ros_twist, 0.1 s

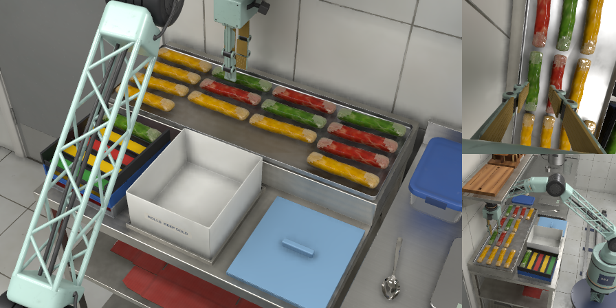R 137 -940 150, 0 2 -100, 0 100 2, 54. Base. Camera -560 349 1209, 35 -63 -69, -88 -48 0

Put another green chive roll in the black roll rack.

twist: {linear: {x: -0.024, y: -0.047, z: -0.017}, angular: {x: 0.00, y: 0.00, z: 0.00}}
gripper: {position: 0.054}
cmd_vel: {linear: {x: 0.000, y: 0.000}, angular: {z: 0.00}}
